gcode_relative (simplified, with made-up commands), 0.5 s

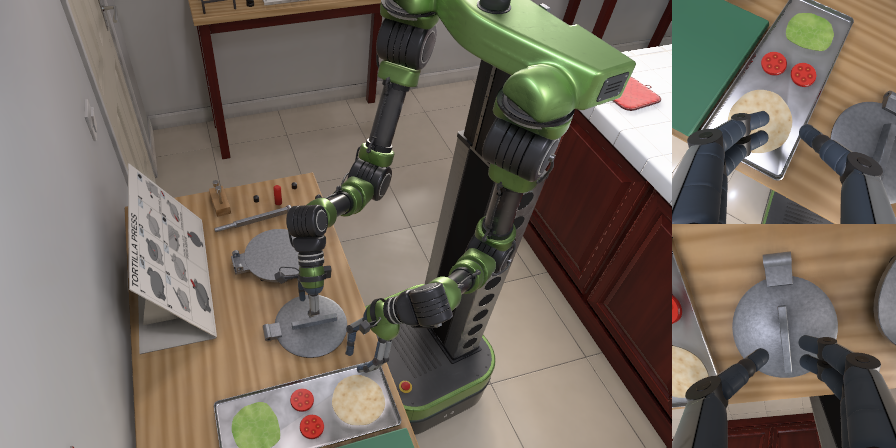R 507 109 983, 7 -1 -100, -21 -98 0, 32, tips 0 -25 145, 12 24 147, -12 24 147. L 471 298 994, 55 12 -82, 21 -98 0, 32, tips 0 25 145, 12 -24 147, -12 -24 147. Base. Camera 811 828 2133, -31 -60 -74, -90 44 2

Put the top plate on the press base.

T1 G91 G1 X6.1 Y-1.8 Z-58.1 A-0.5 B0.0 C0.5 S32.1
T2 G91 G1 X0.0 Y0.0 Z0.0 A0.0 B0.0 C0.0 S32.0
